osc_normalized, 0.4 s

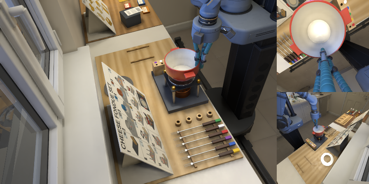R 348 254 1005, 7 -2 -100, 16 -99 3, 7. Base. Camera 694 929 1662, -7 -68 -73, -96 24 -13

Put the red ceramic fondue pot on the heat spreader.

[0.022, 0.004, -0.039, 0.006, 0.015, 0.000, 1.00, 0.000, 0.000, 0.000]
